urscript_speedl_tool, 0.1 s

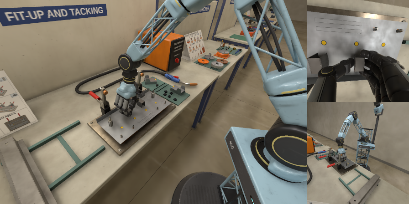R -115 550 582, -8 99 -12, -64 -14 -75, 22, tips 0 -21 175, 30 15 177, 0 25 179, -30 15 177. Base. Camera 1433, 3 64 77, 100 -5 0

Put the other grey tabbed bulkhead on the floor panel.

speedl(in_tool([0.000, 0.000, 0.000, 0.00, 0.00, 0.00]), a=5)
rq_move(215)
set_thumb([0.000, -0.022, 0.001])
set_index([0.000, 0.011, -0.009])
set_middle([0.000, 0.022, 0.000])
set_ring([0.000, 0.025, 0.005])
set_base([0.000, 0.000, 0.00])
